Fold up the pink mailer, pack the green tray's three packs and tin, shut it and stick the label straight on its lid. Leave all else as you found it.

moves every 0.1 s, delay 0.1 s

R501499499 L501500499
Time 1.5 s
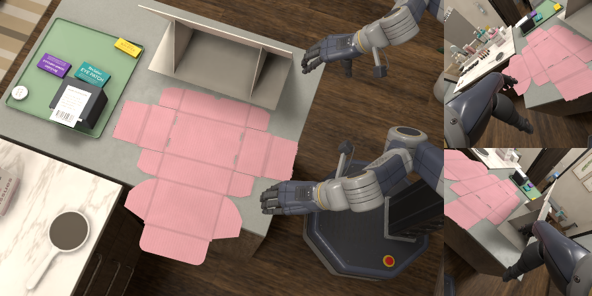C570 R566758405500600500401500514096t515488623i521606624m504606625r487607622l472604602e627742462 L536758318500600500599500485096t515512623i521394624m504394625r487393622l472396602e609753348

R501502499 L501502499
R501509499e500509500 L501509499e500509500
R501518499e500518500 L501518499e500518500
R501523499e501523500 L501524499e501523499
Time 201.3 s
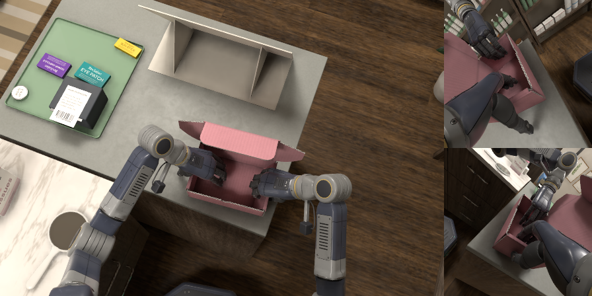C570 R525790327489599504405489529018t515533623i521565625m504566625r488568621l472564609e558773251 L480797342495600503402494520096t515512623i521394624m504393625r488394622l472395602e415768291

R501501499t502516494i500489497m500495498r500498500l501498500 L498514497499501509500
R502502500t503518494m500494498
R503502500t503519494i499488497r500498500 Lm502502503
Rt503519493m500493498r500498499 Lm502502504
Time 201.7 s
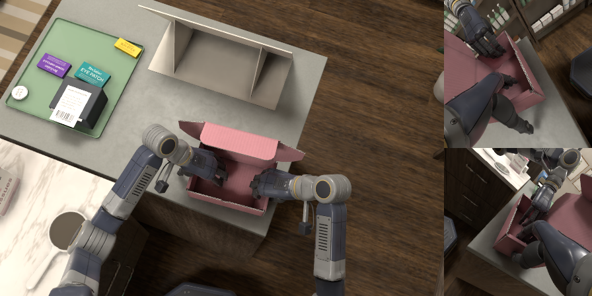C570 R525790327490599504405489531017t515533623i522564625m504566625r488566621l472563610e558773251 L480797342491600504403491521096t515512623i521393624m503392622r488394622l472395602e416768292

R503502499t503520493i499486496r500497499l500497499 Lm502502505
Rt503521492m500492497 L498514497i500501500m502503505
R504502499500501502500 Lm502503505
R504501499501501505500t504523491i499484495 Lm502504504
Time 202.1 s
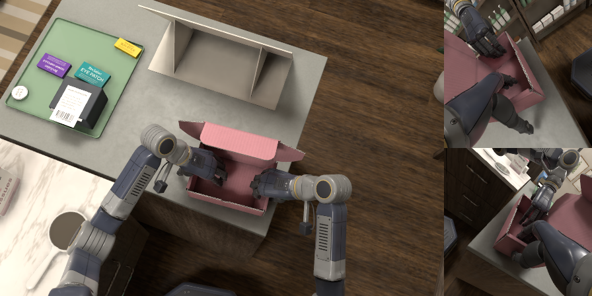C570 R525790327489599504405489530016t515534623i521564626m504566625r488566621l472563609e558773251 L480797342492600504403492521096t515513622i521394624m504392624r488394622l472395602e416768292

R505501499502501508500 Lm502504504
R505500499504501511500t504526489i499483494m501490496 Lm502505504
R505499499505501514500
R505498499505501516500t505527488i500481493m501489496
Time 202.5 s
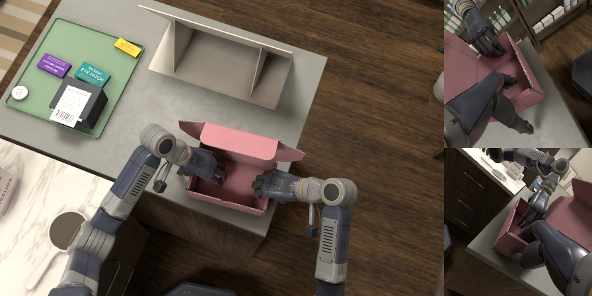C570 R525790327476597508408475529015t515535623i520564626m504565625r488566621l471565610e556775248 L480797342493600504402492521096t515513623i521394624m504392625r488394622l472395602e416768292

R504498499505501515500
R503497500504501513500t505527488i500484494r500497499 Lm501504503
R501497500503501508500t505527488l501494499
Rt505528486m500495498r500498500
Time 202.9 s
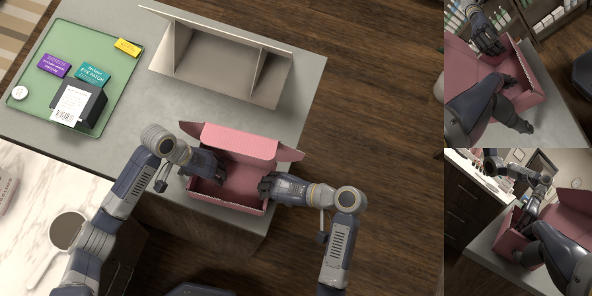C570 R526790327458590513414456527006t516537622i521557624m505559623r488563620l472566609e555777246 L480797342493600504402492521096t515512623i521394624m505394626r488394622l472395602e416768292

Rt505530485
Rr500498500 L497516496
Rl500493499
R500497500500502501500i499487495r500498500 Lm500503502
R500497501499502496500
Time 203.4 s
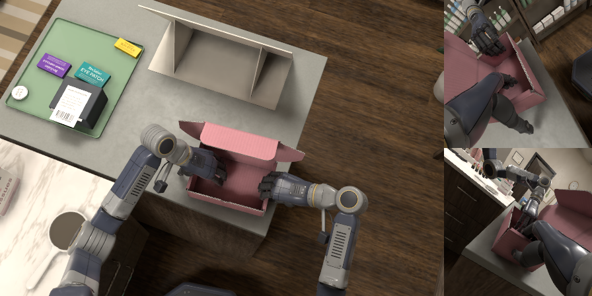C570 R526790327458590513414456527005t516538622i521557624m504559624r488561620l472566609e555776246 L480797342493600504402492521096t515512623i521394624m504394626r488394622l472395602e416768292

R499497501497502490500r500498500
R498498501496502487500m500494498r500497499
R498499501496502486500t505531485i499485494m500492497l500494499
R498500501495501485500
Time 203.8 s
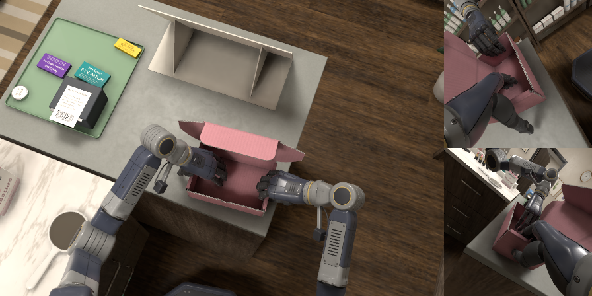C570 R526790327474596509408473529005t516538622i521557624m504559624r488561621l472563609e557775248 L480797342493600504403492521096t515512623i521394624m503394625r488394622l472395602e416768292

R497501501495501485500i499484494m500492497
R498503501495501485500t505531484
R498504501495501485500 Lm502503503
R498506501494501485500
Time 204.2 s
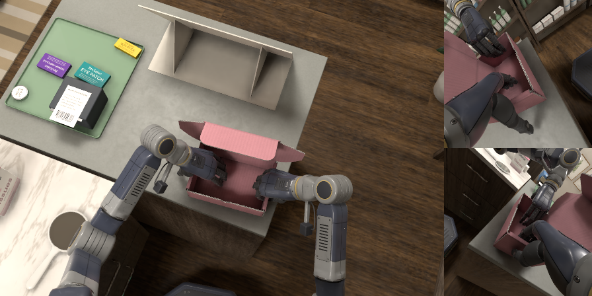C570 R526790327497600502405496531004t516538623i521557625m504558624r488560620l472560609e559771253 L480797342493600504402492521096t515512623i521394624m503393625r488394622l472395602e416768292

R498508501494500485500e505490513 Lm502504503
R499510501495500486500
R500511501495500488500t505533483l501500500
hold
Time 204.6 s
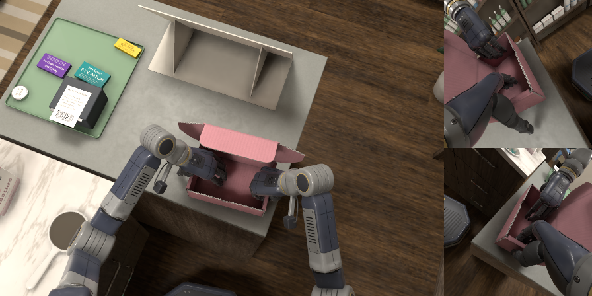C570 R525791327517598496406518531004t516538623i521556624m504557623r488559620l472559608e560767259 L480797342493600504402492521096t515512623i521394624m503393625r488394622l472395602e416768292

R502510500498500497500t504533483i499484493r500499500
Lm503505503
hold
hold
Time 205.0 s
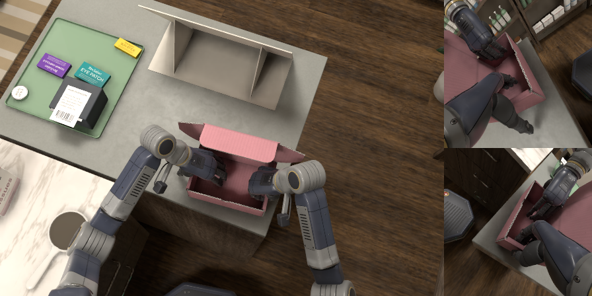C570 R525791327521598494407522530004t516537624i523555624m504557623r488558620l473559608e560767260 L480797342493600504402492520096t515512623i521394624m504393625r488394622l472395602e416768292

hold
hold
Lm503506503
hold
hold
hold
hold
hold
hold
hold
Lm503507503
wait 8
Lm503507503
hold
hold
hold
Lm503508503
hold
hold
hold
hold
hold
Lm503508504
hold
hold
hold
hold
hold
hold
Lm502508503
hold
hold
hold
hold
hold
Lm503508502
hold
hold
hold
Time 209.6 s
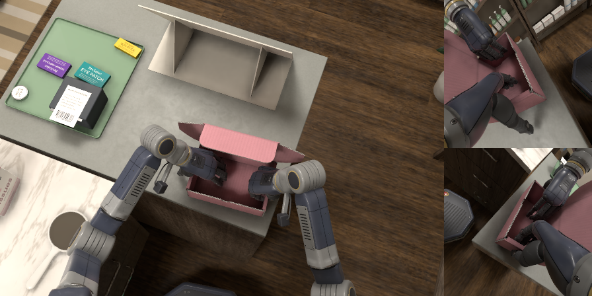C570 R525791327521598494407521530004t516537624i523555624m504557623r488558620l473559608e560767260 L480797342493600504402492520096t515512623i521394624m504394625r488394622l472395602e416768292

hold
hold
hold
hold
Lm503508504
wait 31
Lm502509504
hold
hold
hold
hold
hold
hold
hold
Lm503508502
hold
hold
hold
hold
hold
hold
hold
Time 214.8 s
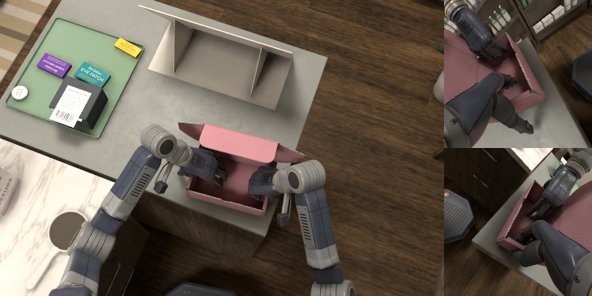C570 R525791327521598494407522530004t516537624i523555624m504557623r488558620l473559608e560767260 L480797342493600504402492520096t515512623i521394624m504393625r488394622l472395602e416768292

Lm503508504
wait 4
R501505500499500500500 L499509498498499508500
R500502502500500500500 L501504501
R499501512500503500500 L502503516499502507500
R498501524500506500500 L501505532500506505500
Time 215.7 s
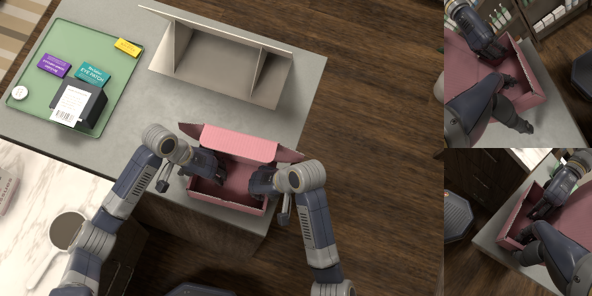C570 R525790328520598494407521531004t517537624i523555624m504557623r488558620l473559608e560766261 L481796343490599503403490520096t515512623i521394624m507396627r488394622l472395602e418765295

R497502530500507500500 L500506541500507504500m500504501
R497502528500507499500 L499506540500507504500m497502500
R498502517500505499500 L499506525501504503500m496501500
Lm495500500
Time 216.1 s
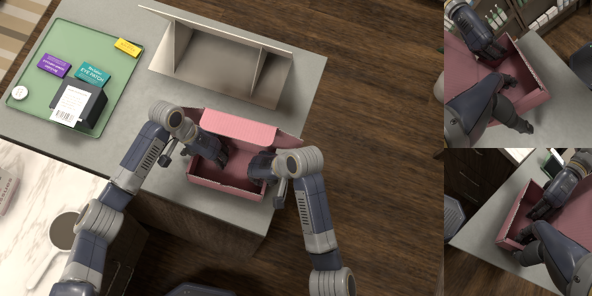C570 R524790340520598492411521540004t516537624i523555624m504557623r488559620l473559608e558762268 L482796359489599503405488530096t515512623i522395624m509398627r488394622l472395602e424753306

L498505502m495499500
L498505501
Lm496498500
Lm495498500
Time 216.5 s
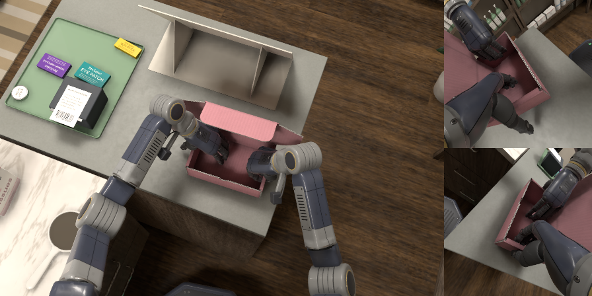C570 R524790340520598493411521541004t516537624i523555624m504558623r487559620l473559608e558762268 L482796360488599504406488531096t515512623i521395624m506397626r488394622l472395602e424753306

Lm495498500
Lm495497500
hold
Lm496497500
hold
Lm497497500
Lm498496500
Lm498496501
Lm499496501
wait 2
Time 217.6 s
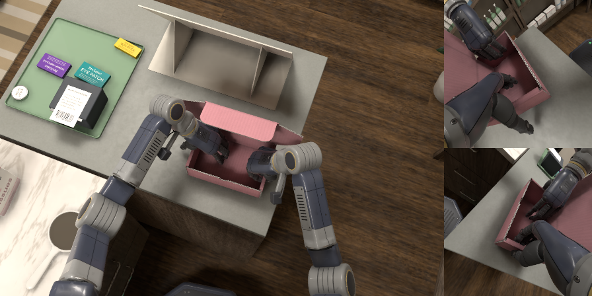C570 R524790340520598493411521541004t516537624i523555624m504558623r487559620l473559608e558762268 L481796360488599504405488530096t515512623i521395624m503394626r488394622l472395602e424753306

Lm499496500
R500500500500500500500i497486494m501492497r501497499 Lm499496500
hold
Lm499496500
hold
Lm500495499
R500500500500500500500
hold
Rt505534482
hold
Rt503523490i498490496m500495498r500498500 L498502496499498501500
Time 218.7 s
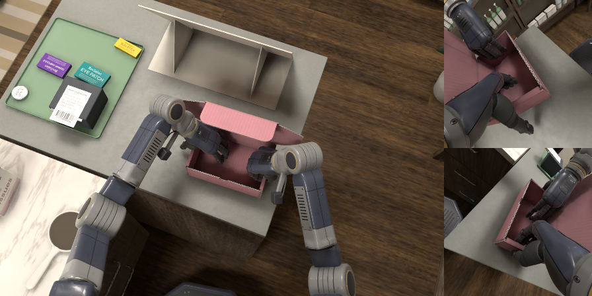C570 R524790340519598493411520540004t516537624i522555624m505557624r488559620l473559608e558762268 L481796360488599504405488530096t515513623i521395624m504394625r488394622l472395602e424753306

Rt501506498i500498499m500499499r500499500 L494494488498493497500
Rt500499500i500501500m500501500r500501500l500501500 L489484480498488493500m500496500
Rt500498500i501502500m500503500r500503500l500503500 L487476479499485491500m501502500
R500498498501500501500t500497499i500504500m500504500r500505500l500504500 L488474479499484492500m501504500
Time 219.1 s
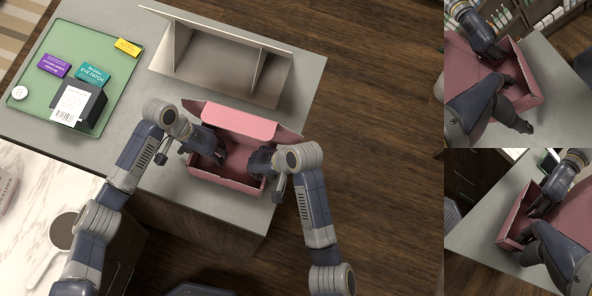C570 R524790341519598493411520541008t516534624i522556624m505558623r488559621l473559608e558762268 L479792354495600501402495518096t515513623i521395624m503389625r488394622l472395602e417762298

R501491498502499508500t500494500i500506501m500506501r500506500l500506500 L490473481499484493500
R501484498504499513500t500485500i500516501m500514502r500511501l500511501 L490473483500483494500
R502481496506502513500t499479501i500523501m500516502r500517501l500517501 L488476484500483495500
R503479494506507512500t499481500i499521500m500520501r500520501l499518501 L482480486500483495500
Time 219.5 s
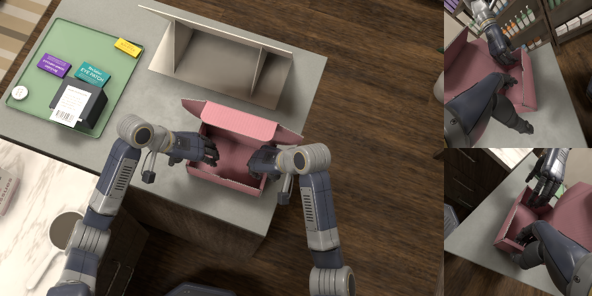C570 R524786341506600498409507541028t516525624i522567625m505568625r488569621l473569609e559764265 L474780347506600501400506492096t515513622i521395624m504393625r488394622l472395602e412770289

R504479491505511510500m499513500r500513500l500512500 L469487489501483496500
R506481489504514508500t500495500i499505500l500506500 L458493493501483498500
R511485487504516506500l500504499 L454497494501483498500
R517491485503517504500 L454499496501482498500
